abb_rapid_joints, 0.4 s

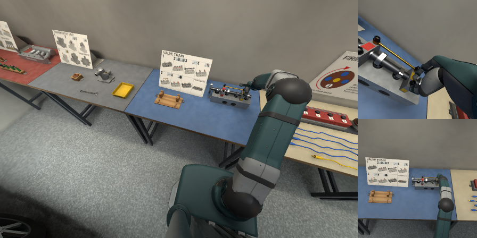R joints 11 48 78 15 0, 754 -115 139, 2 0 -100, 98 -19 3, 8, tips 13 30 125, 20 61 125, 7 45 70. Torso joints 702. Base. Camera 7 191 780, 52 14 -84, 26 -97 0
MoveAbsJ [10.6,48.0,78.4,15.1,0.2], vmax, fine, tool0;
g_MoveTo 8.4;
Set_thumb [12.6,29.8,124.6];
Set_index [20.5,61.3,125.1];
Set_middle [6.7,45.1,69.8];
Set_torso [702.1];
Set_base [0.0,0.0,0.0];

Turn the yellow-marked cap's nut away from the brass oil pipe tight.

g_MoveTo 0.0;
Set_thumb [10.7,43.5,123.6];
Set_index [23.1,47.6,123.0];
Set_middle [6.7,45.0,69.0];
Set_base [-0.2,0.0,0.0];
